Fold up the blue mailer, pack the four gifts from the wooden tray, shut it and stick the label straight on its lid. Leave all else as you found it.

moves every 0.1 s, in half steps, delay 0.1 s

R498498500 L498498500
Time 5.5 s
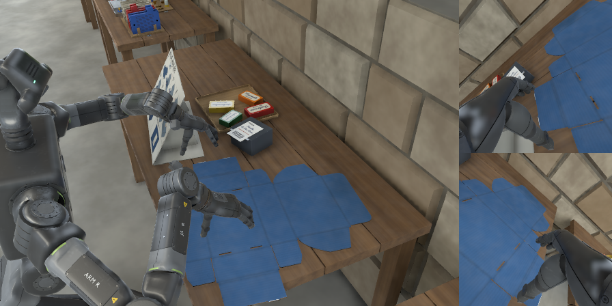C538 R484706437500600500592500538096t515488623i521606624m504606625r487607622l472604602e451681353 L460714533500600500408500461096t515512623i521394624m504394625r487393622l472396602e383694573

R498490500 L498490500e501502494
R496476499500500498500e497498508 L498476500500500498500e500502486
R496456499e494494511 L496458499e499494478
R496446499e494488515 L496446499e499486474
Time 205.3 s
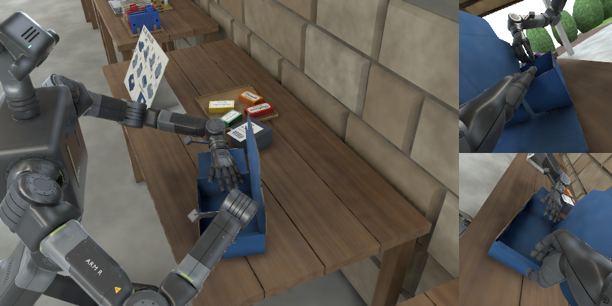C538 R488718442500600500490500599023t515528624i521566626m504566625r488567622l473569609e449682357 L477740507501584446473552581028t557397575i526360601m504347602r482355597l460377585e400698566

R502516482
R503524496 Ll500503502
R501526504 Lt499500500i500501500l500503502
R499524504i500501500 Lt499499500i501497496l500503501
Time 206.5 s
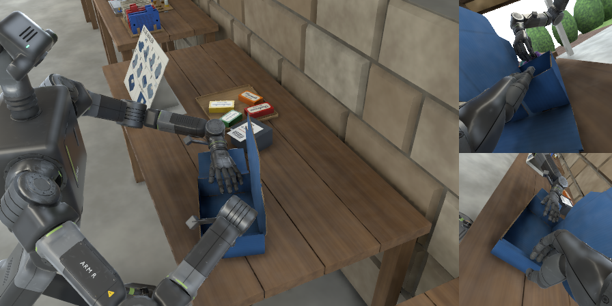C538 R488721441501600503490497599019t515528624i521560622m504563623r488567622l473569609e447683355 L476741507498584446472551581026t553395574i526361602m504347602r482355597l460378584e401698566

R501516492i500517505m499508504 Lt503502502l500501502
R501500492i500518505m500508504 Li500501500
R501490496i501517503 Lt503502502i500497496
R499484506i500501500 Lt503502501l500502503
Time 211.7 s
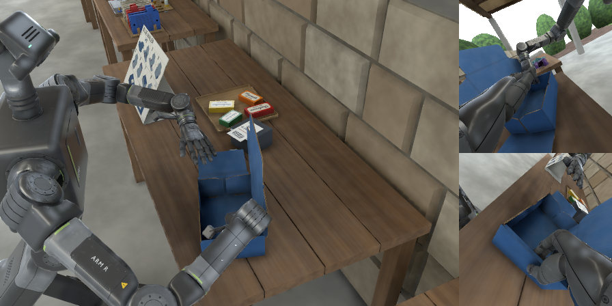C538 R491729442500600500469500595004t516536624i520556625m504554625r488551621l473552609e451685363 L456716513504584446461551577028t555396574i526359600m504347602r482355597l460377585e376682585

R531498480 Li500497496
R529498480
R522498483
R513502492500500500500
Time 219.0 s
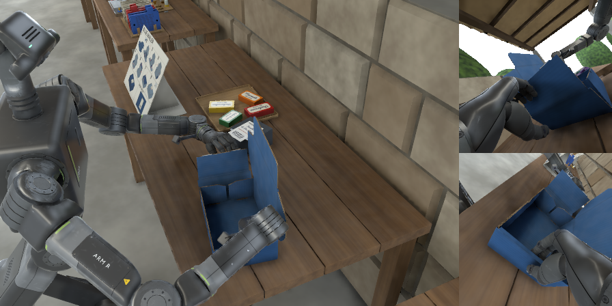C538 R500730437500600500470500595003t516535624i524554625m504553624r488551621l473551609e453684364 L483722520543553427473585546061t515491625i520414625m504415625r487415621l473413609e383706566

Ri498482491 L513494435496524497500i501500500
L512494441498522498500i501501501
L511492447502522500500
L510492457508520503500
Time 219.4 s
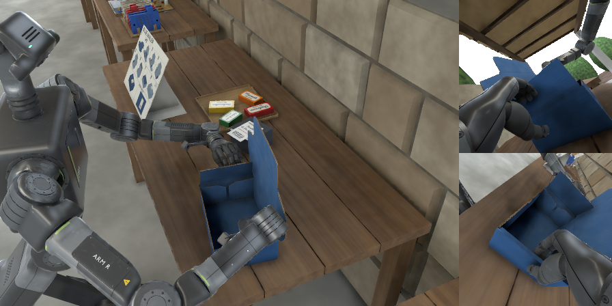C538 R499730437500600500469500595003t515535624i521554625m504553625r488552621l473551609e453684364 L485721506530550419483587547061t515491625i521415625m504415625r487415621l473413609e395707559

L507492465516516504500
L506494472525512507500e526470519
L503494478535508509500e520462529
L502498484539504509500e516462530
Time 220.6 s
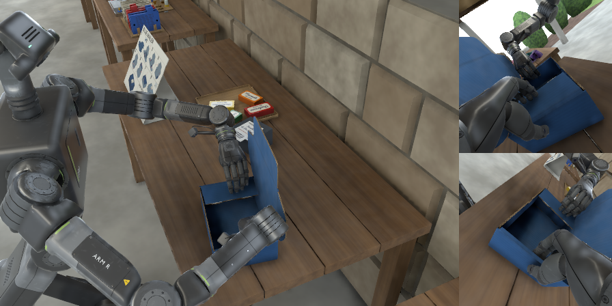C538 R499730437500600500469500595003t515535624i521554625m504553625r488552622l473551609e453684364 L487723495508593463481538591061t515491625i521415626m505415625r487415621l473413609e412689566

L501510490539500509500
L501514490537500507500
L501514492529500506500
L501510496518500504500
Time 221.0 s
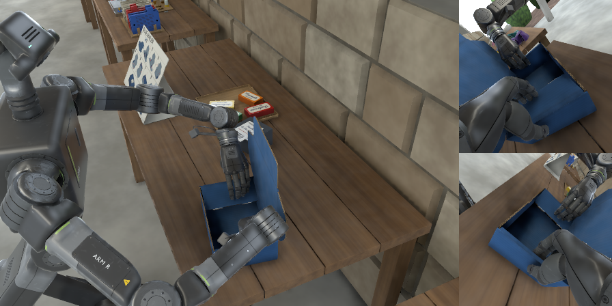C538 R500730437500600500469500595003t515535624i521554625m504553625r488552622l473551609e453684364 L487726494502599489479511597061t515491625i521415626m504415626r487415621l473413609e419682564

hold
Li500501500m500501500
L498498500t501495500i499503500m500503499r500505500l500506500
Lt501494500i499504500
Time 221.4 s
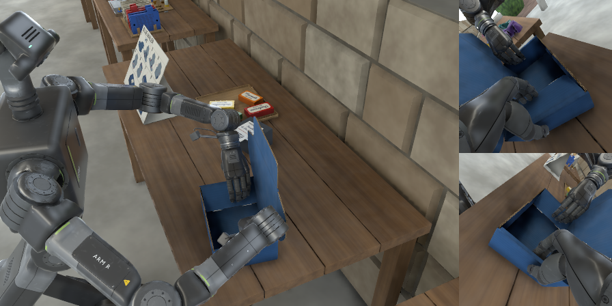C538 R500730437500600500469500595003t515535624i521554625m504553625r488552622l473551609e453684364 L487728494500600497479503598061t515491625i521415626m504415626r487415621l473413609e422681563

L498504502502500500500t500493499m500503499r500505500l500505500
L497510506506500501500t500492499i500504499m500504499r500503500l500502500
L497514508506500501500t500494500i500504500m500504500r500503500l500502500
Rt500531486i499481491 L497516506t501495500i500505500m500505500r500504500l500503500
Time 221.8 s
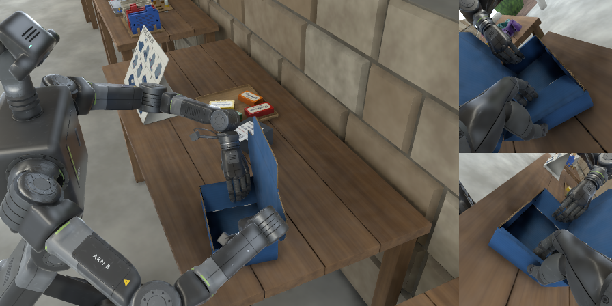C538 R500730437500600500469500595003t515535624i521554625m504553625r488552622l473551609e453684364 L487729494500600499479501598054t515487624i521419625m504417625r488421621l473419609e422681563

L497518506t501495500i500505500m500505500r500504500l500504500
L497518508t500495500i500505500m500505500r500504500l500504500
L497518508t500494500i500504500m500504500r500503500l500503500
L499516508t500495499i500504500m500504500r500503500l500503500
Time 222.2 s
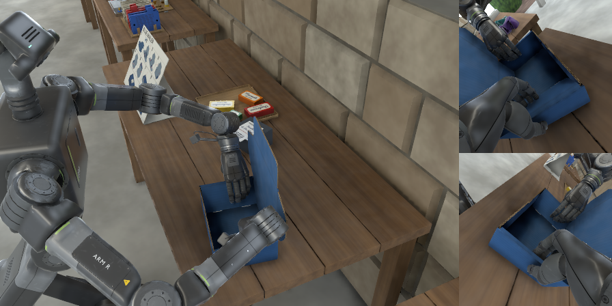C538 R499730437500600500469500595003t515535624i521554625m504553625r488552622l473551609e453684364 L487732496500600500479500598045t515483624i520423625m504422625r488426621l473424609e421682563

L499512506t500495499i500505500m500504500r500504500l500504500
L499508504t500495499i500505499m500504500r500504500l500504500
Lm500503500r500501500l500503500
Lt500494500i500504500m500503500r500501500l500502500
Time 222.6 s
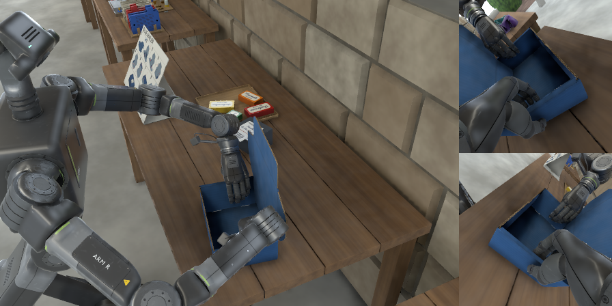C538 R499730437500600500469500595003t515535624i521554625m504553625r488552622l473551609e453684364 L487734497500600500479500598036t515478624i520428625m504427625r488430621l472428609e420683563

Lt500493499l500502500
Lt500492499i500504500m500503500l500502500
Lt500494499l500503500
Lt500497500
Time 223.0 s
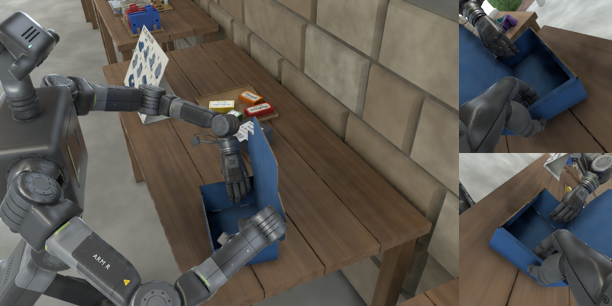C538 R499730437500600500469500595003t515535624i521554625m504553625r488552622l473551609e453684364 L487735497500600500479500598032t515476624i521430625m504429625r488430621l472431609e420683563

L500500498t500499500i500501500
Lt500493499i500504499m500503499
L498504500t501485497i500508498m500504499r500502500
L496506501t501484496i500508498e499496504
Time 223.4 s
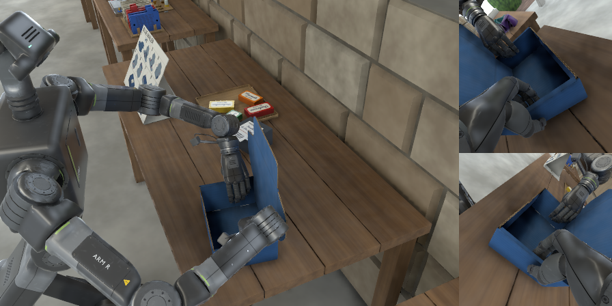C538 R499730437500600500469500595003t515535624i521554625m504553625r488552622l473551609e453684364 L487735497500600500479500598031t515476624i521431625m504430625r488431621l472433609e420683563

L496508503500500500500t501483496i500509498m500505499l500501500
L496508501t502483496i500508498m500505499r500502500l500502500
L496506501t502484496i500508498m501505499
L496506503t502484496i500510498m501505499r500502500l500502500
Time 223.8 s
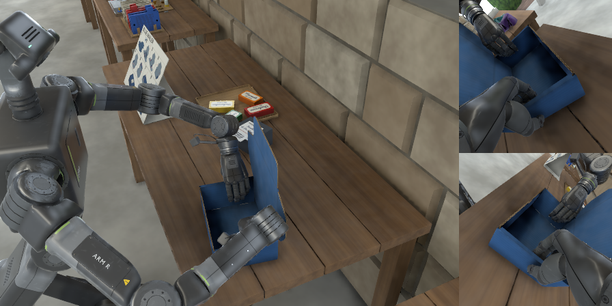C538 R499730437500600500469500595003t515535624i521554625m504553625r488552622l473551609e453684364 L486736498500600500479500598021t515470623i521435624m504434625r488433621l472434609e420682564

L496506503t502483495i500511497m500506498r500502499
L495504505t502482495i500513497m500508498r500503499l500502500
L495504507t503481494i499514496
L495502507t503480493m501509497
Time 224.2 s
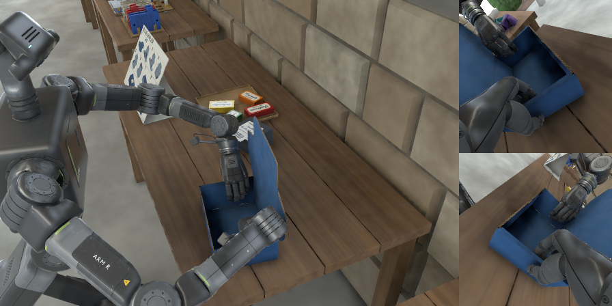C538 R499730437500600501469500595003t515535624i521554625m504553625r488552622l473551609e453684364 L486735498501600500479500598020t515469623i521434625m504433625r487434621l472436609e419682564

L495502507t503480493i499516495m500510496
Lt503479492r500503499
L497500508500500500500t503478492i500517494m500511496r500504499
L497500510496498499500
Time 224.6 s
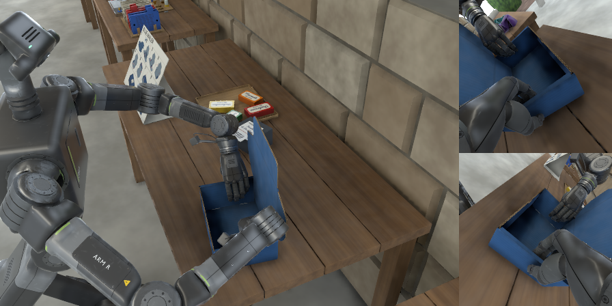C538 R500730437500600501469499595003t515535624i521554625m504553625r488552622l473551610e453684364 L486735499500600500479500598020t515468623i520434625m503433625r487434621l472437609e419682564

L497500510494498499500t503477491i500518494r501504499
L497498508494500499500t503475491i499520494m501512496r501504499l500502500
L497498506496500499500
Lt503476490i499519493m501511496r500504499l500502500
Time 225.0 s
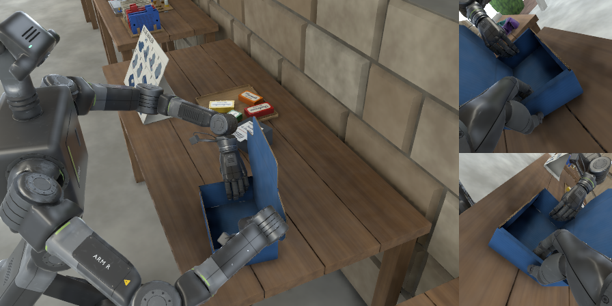C538 R500730437500600501469500595003t515535624i521554625m504553625r488552622l473551610e453684364 L486736500501600496479504598011t515464622i521438625m504437624r488437621l472438609e418683565

Lt504476489i499519493m501511496r500502500l501503500
Lt504476489i500517493m500508497r500501500
Lm500508497r500501500l500503500
Lt504473487i499519492m500509497r500502500
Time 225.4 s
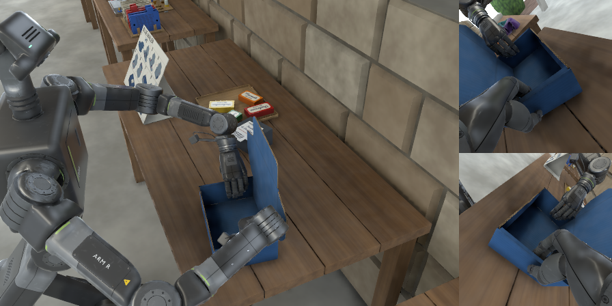C538 R500730437500600500469500595003t515535624i521554625m504553625r488552622l473551610e453684364 L485736500501600496479504598004t515461622i522442624m504442624r488439620l473441609e417683566

L501498496t504472486i498520491m500510496l500502499
L501502496506500501500
L500506498510500501500t506470486m501510496r500502500l501502499
L500510498
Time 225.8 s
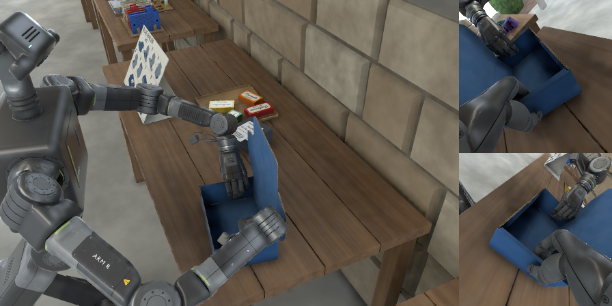C538 R500730437500600500469500595003t515535624i521554625m504553625r488552622l473551610e453684364 L485736500500600498479502598003t514461622i516443624m503443624r488441620l472442609e418683565

L500512500
Lt506470484i503519492r500502499
hold
Lm500510495r500502499
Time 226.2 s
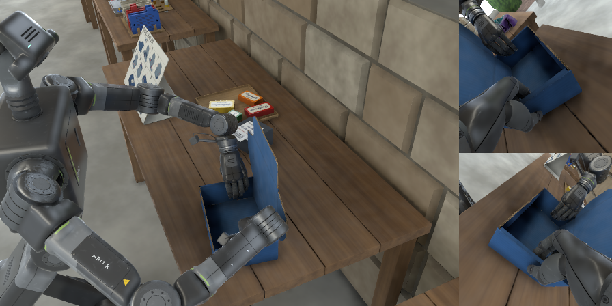C538 R500730437501600500469500595003t515535624i521554625m504553625r488552622l473551610e453684364 L486736500501600500479501598003t514461623i517444624m504443624r488442620l472442609e418682565

L498512500t505470485l499500500
Lt504473488i502518492m500509496
Lt502487495i501508497m501504498r500501500l500500501
Lt500500499i499500500m501500500r500499500l501500500
Lt500501500i498499500m501499500l501499500
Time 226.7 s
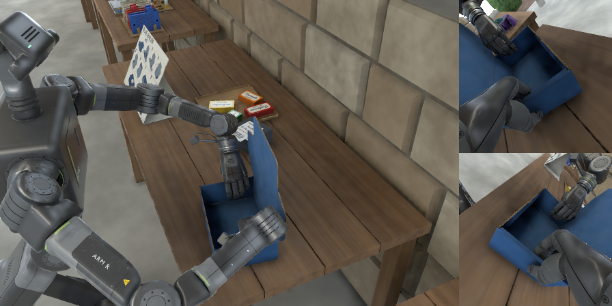C538 R500730437501600500469500595003t515535624i521554625m504553625r488552622l473551610e453684364 L486736500501600500479501598004t515462623i520444624m504443624r488442620l471442609e418682565

Lt500501500i499498500m500498500r500498500l500498499
Lt500501500i499497500m500497500r500497500l500497500
Lt500502500i499496500m500496500r500495500l500496500
Lt500507501i501492501m500493501r500495501l500492500
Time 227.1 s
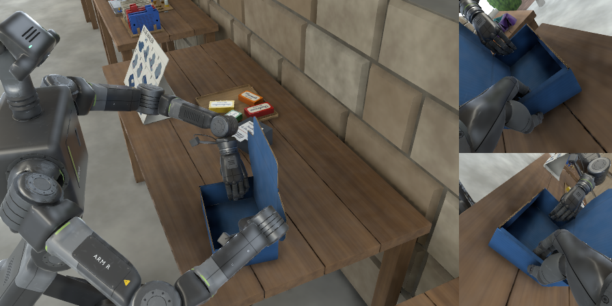C538 R500730437500600500469500595003t515535624i521554625m504553625r488552622l473551610e453684364 L486737500500600500479500598009t514465623i518441624m504441624r488440620l472440609e418683564

Lt501507501i501495501r500495501l500492500
Li503497501
Li502499500
L498492500t500501501
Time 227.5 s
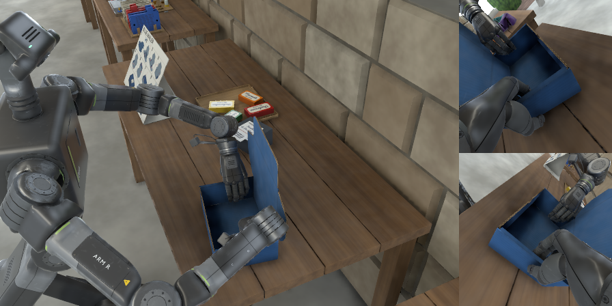C538 R500730437500600500469500595003t515535624i521554625m504553625r488552622l473551610e453684364 L486737500500600500479500598022t515472624i519434625m504434625r488434621l473432609e418683564

L498482500
L500458500i501500500
L500434500
L492414501
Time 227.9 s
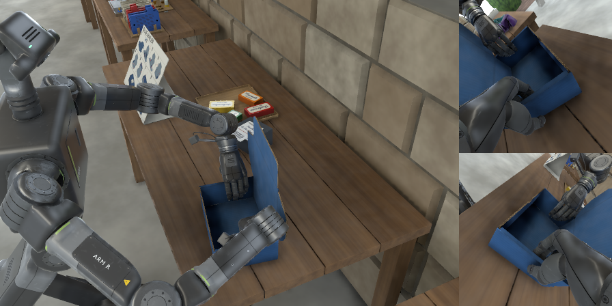C538 R500730437500600500469500595003t515535624i521554625m504553625r488552622l473551610e453684364 L485734500500600500479500598024t515473625i521434625m504434625r488434621l473431609e419682565

L475408503
L474432513
L483470524e485480522
Rt500530487m500490495 L491504523
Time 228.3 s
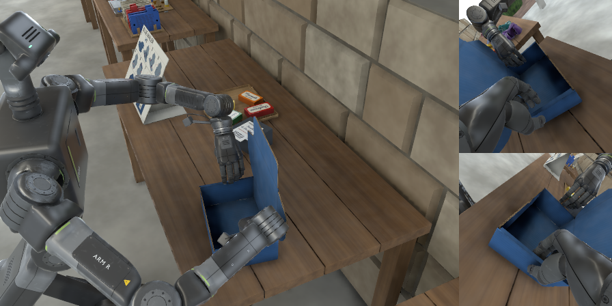C538 R500730437500600500469500595003t515535624i521554625m504553625r488552622l473551610e453684364 L482717501501600500479500598024t515473625i521434625m504434625r488434621l473431609e418675570

L496518512
L500526502
Rt500531486m502492496 L501526496
L500524498502500500500
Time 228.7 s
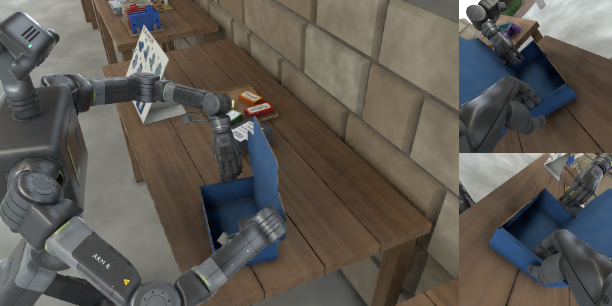C538 R500730437500600500469500595003t515535624i520554625m502553625r488552622l473551610e453684364 L481720504500600500479500598023t515473625i521435625m504434625r488434621l473431609e416675571

L500532500i500497501
Rm501491495 L498538502i499495502
L497542506i499493503m499496502
L497544508i499491504m499494503
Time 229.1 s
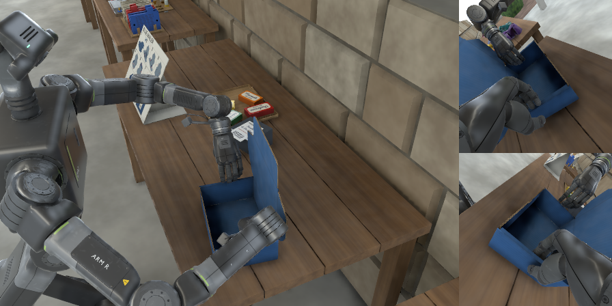C538 R500730437501600501469500595003t514535624i520554625m504553625r488552622l473551610e453684365 L482720502501600498479502598019t515473625i521439623m504438623r488434621l473431609e416676570

L499546508i500489504m499493503
Li500488505m500492504
Li500486505m500491504
L499530510i500485505m500490504
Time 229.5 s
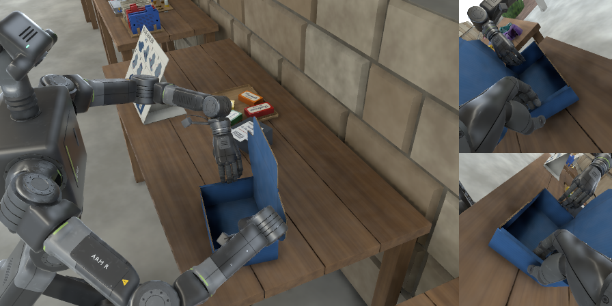C538 R499730437501600501469500595003t514535624i520554625m505553625r488552622l473551610e453684365 L482720502501600497479503598019t515473625i521440623m504438623r488434621l473431609e416677570

L499510510i500483504m500490504
L499490506i500484503
L500472500i500485502
L500468498i500501500
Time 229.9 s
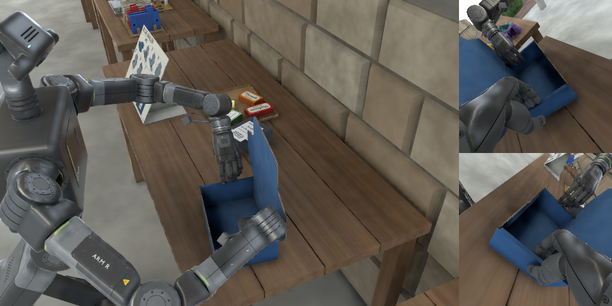C538 R500730437500600500469500595003t514535624i520554625m505553624r488552622l473551610e453684364 L481719503500600499479501598029t515473625i521427627m504430627r488434621l473431609e416676571

Li500509498m500504498
Li500510498m500506498
Rt501530486m500490495 L498498500m500505498
hold
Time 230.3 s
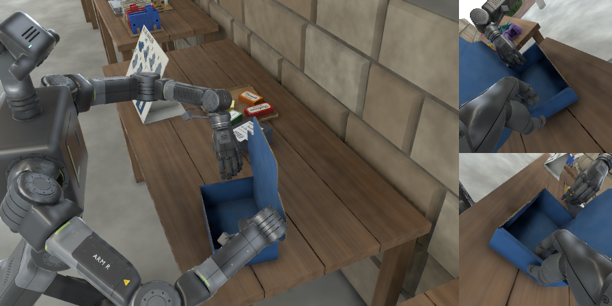C538 R500730437500600500469500595003t515535624i520554625m505553624r488552622l473551610e453684364 L481716503500600500479500598026t515473625i521431626m504431626r488434621l473431609e417674571

Rt500521492i500488495m500494497r500497499 Lt500504500i500497500m500497500r500496500l500496500
Rt500505499i500497499m501498499r500499500 Lt500509500i500491500m500491500r500490500l500491500
Rt500499500i500501500m501501500r500501500l500501500 Lt500514500i500486500m500486500r500487501l500487500
Rt500499500i499501500m501502500r500502500l500502500 Lt500517500i500484500m500484500r500486501l500484500
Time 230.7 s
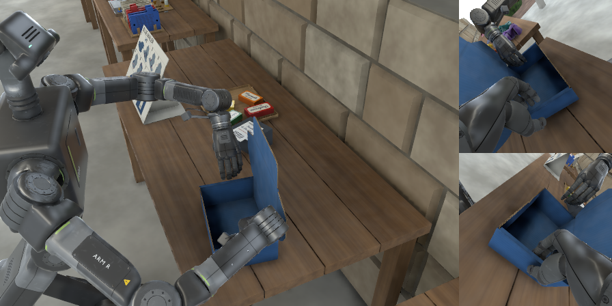C538 R500730437500600500469500595005t515534624i521555625m505554625r487552622l473551610e453684364 L481716503500600500479500598037t515479625i521427626m504427626r488427621l473425609e417674571

Rt499499500i499502500m500502500r500502500l500503500 Lt500518500i500483500m500483500r500484500l500484499
Rt500498500i500502500m500502500r500503500l500503500 Lt500516500i500486500m500485500r500484499l500487497
Rt500494499i500507499m500508500r500509500l500507500 Ll500493498
Rt500490499i500514499m499514500r501511499l500516500
